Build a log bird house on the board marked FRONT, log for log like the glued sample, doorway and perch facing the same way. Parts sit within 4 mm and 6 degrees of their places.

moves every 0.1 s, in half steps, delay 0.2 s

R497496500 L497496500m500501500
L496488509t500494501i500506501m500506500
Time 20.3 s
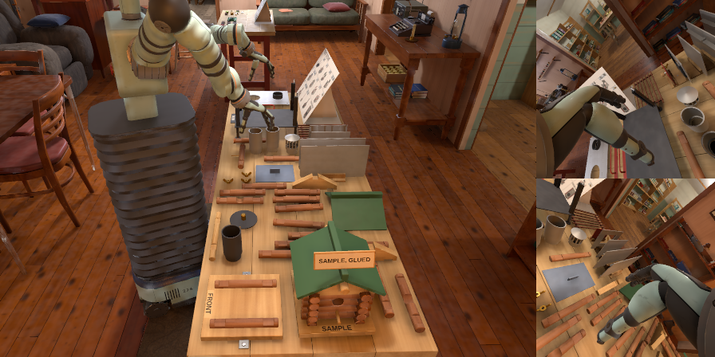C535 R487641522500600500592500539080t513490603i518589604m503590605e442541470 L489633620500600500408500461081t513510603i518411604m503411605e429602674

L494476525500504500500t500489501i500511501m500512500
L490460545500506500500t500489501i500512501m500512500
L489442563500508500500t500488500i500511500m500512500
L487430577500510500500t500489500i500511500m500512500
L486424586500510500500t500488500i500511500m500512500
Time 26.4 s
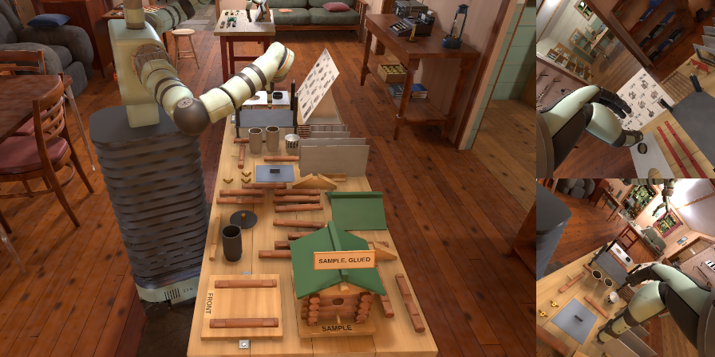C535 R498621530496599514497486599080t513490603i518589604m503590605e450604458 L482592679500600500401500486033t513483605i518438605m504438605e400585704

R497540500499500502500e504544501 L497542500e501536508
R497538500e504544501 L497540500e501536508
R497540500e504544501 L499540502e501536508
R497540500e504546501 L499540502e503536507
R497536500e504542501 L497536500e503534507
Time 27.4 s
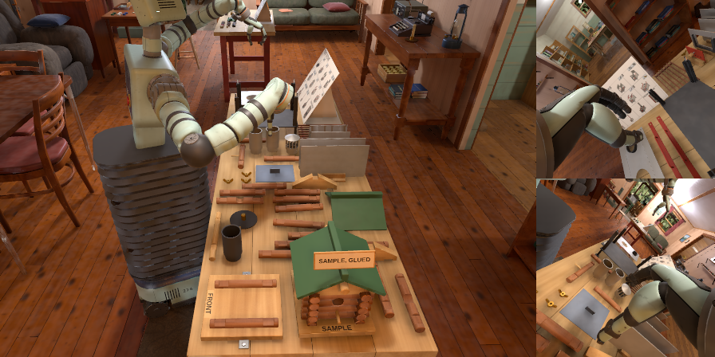C535 R498643530495599513497487599080t513490603i518589604m503590605e451626458 L482615680499600500401499486033t513483605i518438605m504438605e399602708

R496538499e506552502 L496538499e504540508
R496534499e506550502 L496534499e504538508
R496526499501500498500e508546503 L496524499e507534507
R496514499e506530502 L493510500501502498500e505522506
R496502499 L493500500e499506502
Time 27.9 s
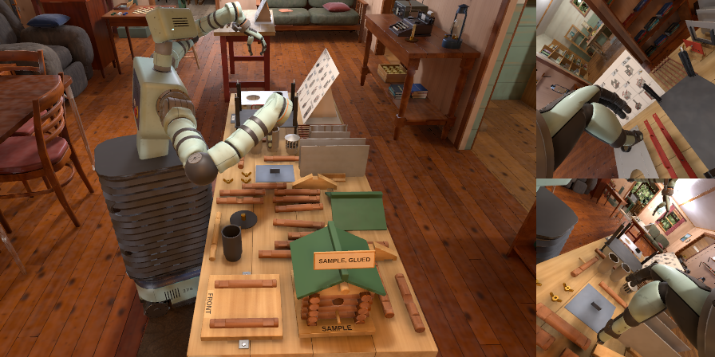C535 R498655530495599513497486599080t513490603i518589604m503590605e452640458 L482626679499600499401499486033t513483605i518438605m504438605e400612711

hold
hold
hold
hold
Rt500502501i500498501m500498500
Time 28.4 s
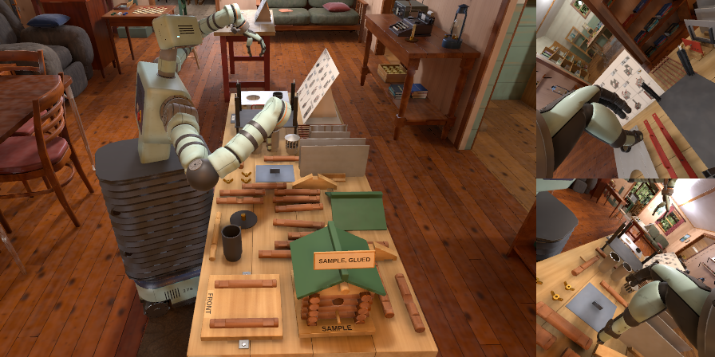C535 R498656530496599514497486599080t513490603i518589604m503590605e452644458 L481627679500600500401500487033t513483605i518438605m504438605e400614711

Rt500507501i500493501m500492500
Rt500511501i500489501m500488500
Rt500512500i500488500m500488500
Rt500512500i500489500m500488500
Rt500512500i500489500m500488500
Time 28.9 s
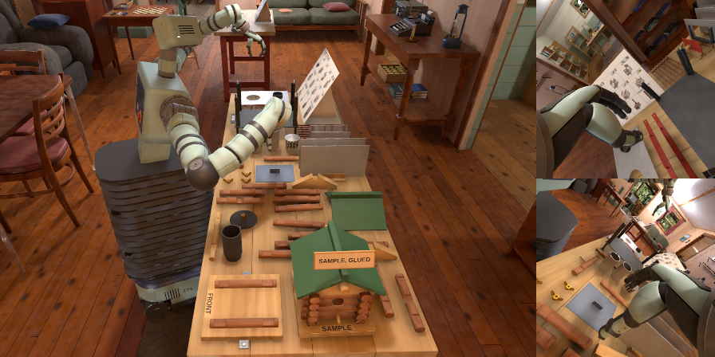C535 R498656530496599514497486599074t513496604i518582606m503583605e452644458 L481627679500600500401500487033t513483605i518438605m504438605e400614711

Rt500513500i500488500m500488500
Rt500512500i500489500m500489500
Ri500496499m500498499
Rt500499500i500499500m500499500
Rt500502500i500498500m500498500
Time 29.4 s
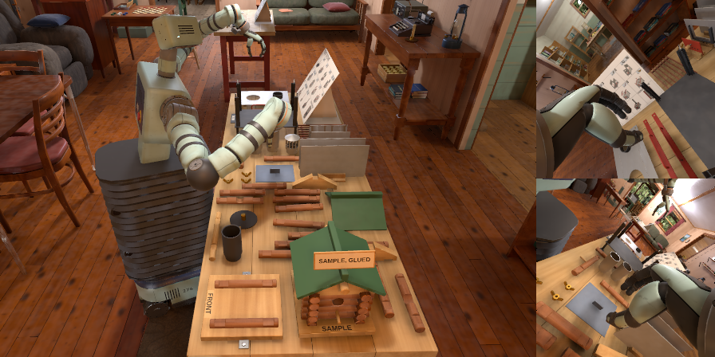C535 R498656530496599514497486599036t513515604i518563605m504564605e452644458 L481627679500600500401500487033t513483605i518438605m504438605e400614711

Rt501510498i500491499m500494499
Rt500501500i500499500m500499500
Rt500505500i500497500m500498500
Rt499496501i500503501m500500501
hold
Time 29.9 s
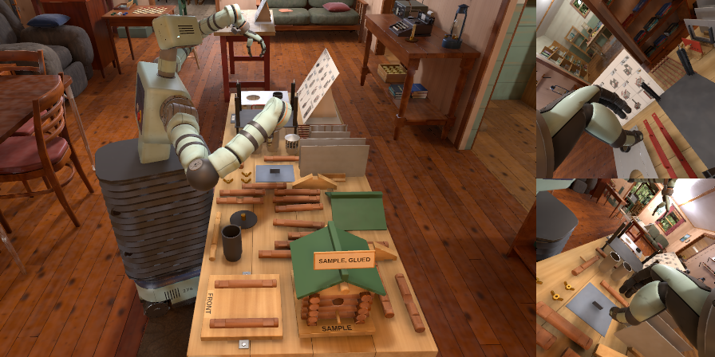C535 R498656530496599514497486599025t513521604i518558605m504561604e452644458 L481627679500600500401500487033t513483605i518438605m504438605e400614711

R497500500
R497514500
R497534500
R498562499
R498586499
R498600499
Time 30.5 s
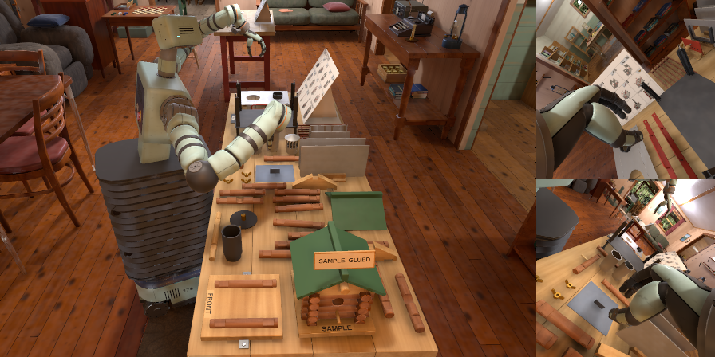C535 R498661530496599514497486599030t513518605i518561606m504561605e451647458 L481627679500600500401500487033t513483605i518438605m504438605e400614711

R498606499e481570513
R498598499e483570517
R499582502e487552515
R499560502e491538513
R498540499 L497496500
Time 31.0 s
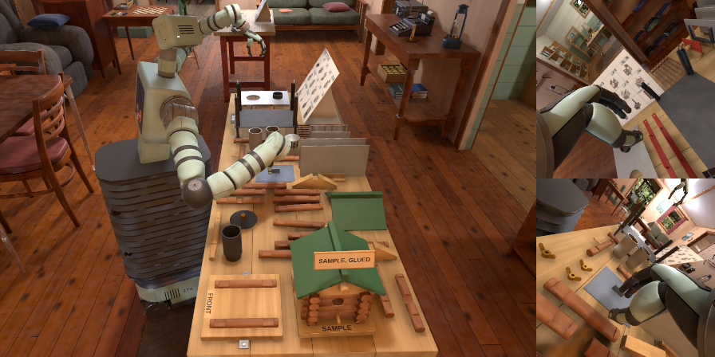C535 R498688530495599514497486599030t512518605i518561606m504561605e445664461 L481627679500600500401500487033t513483605i518438605m504438605e400614711

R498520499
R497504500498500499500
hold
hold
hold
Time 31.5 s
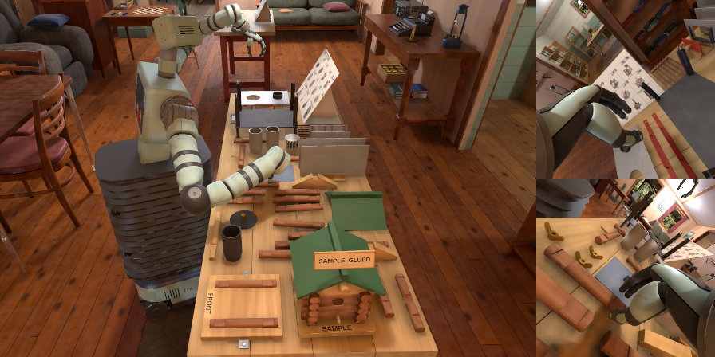C535 R498698530496599514497486599030t512518605i518561606m504561605e443670463 L481627679500600500401500487033t513483605i518438605m504438605e400614711

hold
R498496499
hold
R498496499
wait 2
R475492507496500495500
R454488514490498490500
R450494511489498492500
R461502509491498496500
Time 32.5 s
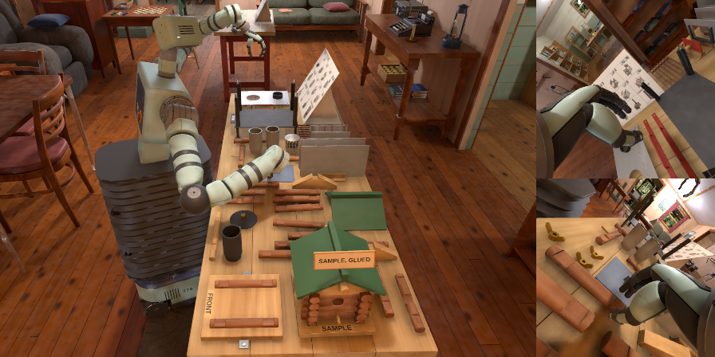C535 R497698530497599512497488599030t512518605i518561606m504561605e442669462 L481627679500600500401500487033t513483605i518438605m504438605e400614711

R478502507
R492500501498500499500
R497498500
hold
R498498499
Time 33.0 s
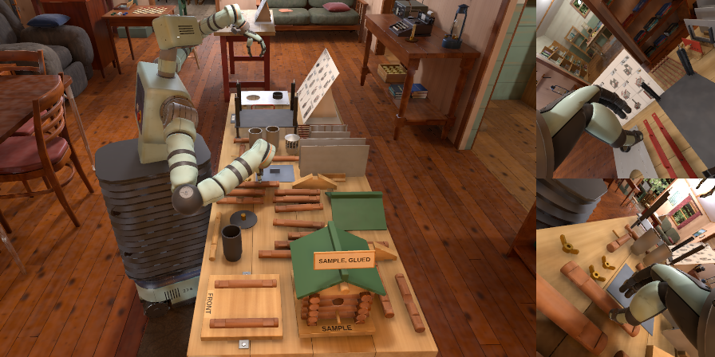C535 R489698532502600505495495600030t512518605i518561606m504561605e437668460 L481627679500600500401500487033t513483605i518438605m504438605e400614711

R498506499
R497514500
R497520500502502501500
R499522502
R498520503
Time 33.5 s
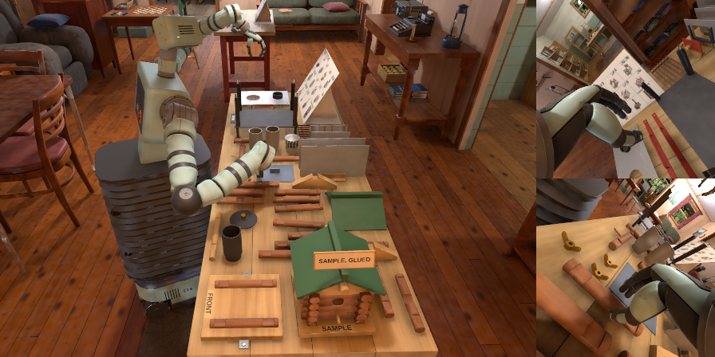C535 R489701532501600506496494600030t512518605i518561606m504561605e436670461 L481627679500600500401500487033t513483605i518438605m504438605e400614711

R498518503
R497512500
R497506500
hold
hold
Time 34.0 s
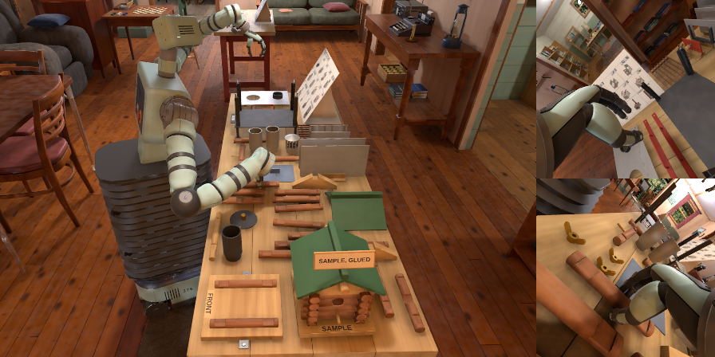C535 R489706533501600506496494600030t512518605i518561606m504561605e435673462 L481627679500600500401500487033t513483605i518438605m504438605e400614711

hold
R498498499t500506500i500494500m500495500
hold
Rt500506500m500494500
Rt500505499i500496499m500498499
Rt501511497i500493498m500497499
R498494499t501516495i500490497m500496498e505504503
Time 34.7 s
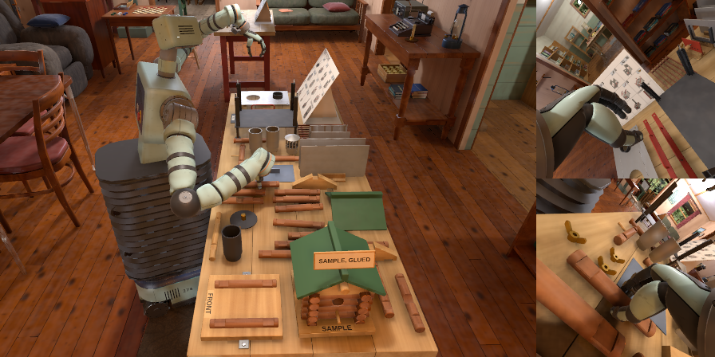C535 R489706533501600506496494600022t513522605i518556606m504557606e435673462 L481627679500600500401500487033t513483605i518438605m504438605e400614711

R498478499t501514496i500492497e508494499
R498454496i499491497m500495498e514476490
R498426496e523456485
R499406502e531440480
R498404503t502514496i500490498e532442486
